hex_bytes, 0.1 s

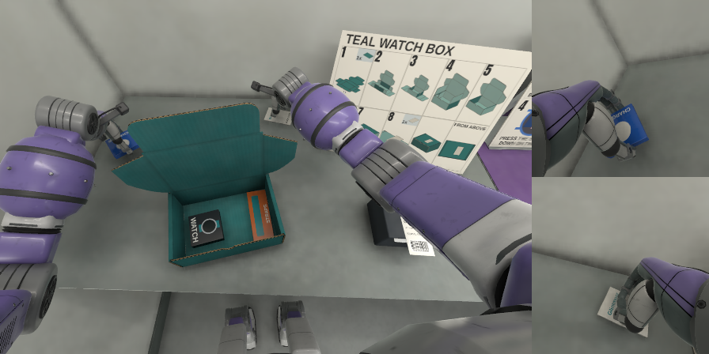R 27 522 547, -24 97 6, 27 0 96, 0, tips 18 40 106, 19 50 107, 7 44 68, -10 40 60. L -402 481 391, 5 100 7, 65 2 -76, 65, tips 14 -6 124, 24 -86 125, 7 -86 125, -10 -43 56. Base. Head -6 60. Camera 1389, 0 87 50, 100 0 0

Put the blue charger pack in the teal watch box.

8028017F9800800800FFF8008008008008008008008008008008077EE7FF7FB7B07F380188E79E800800800800800800800800800800800800800800800800800
